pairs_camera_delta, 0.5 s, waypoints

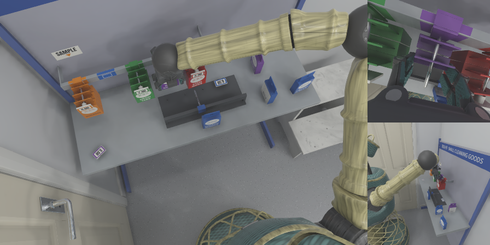R -51 -151 1035, -2 10 99, 95 -29 5, 69. Camera 1115, -5 -34 -94

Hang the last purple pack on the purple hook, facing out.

position x=-1 y=+0 z=+0 grip=+13
